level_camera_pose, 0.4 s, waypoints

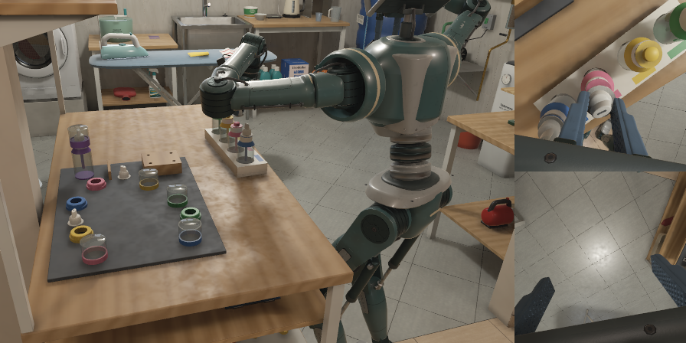R 499 289 1797, 0 100 0, -72 0 -69, 110. L -43 463 1386, -19 98 10, 45 0 89, 26. Base. Camera 639, 2 44 90, 100 -3 0
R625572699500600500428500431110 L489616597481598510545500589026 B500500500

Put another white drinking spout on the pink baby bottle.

L489624597481598510545500589017
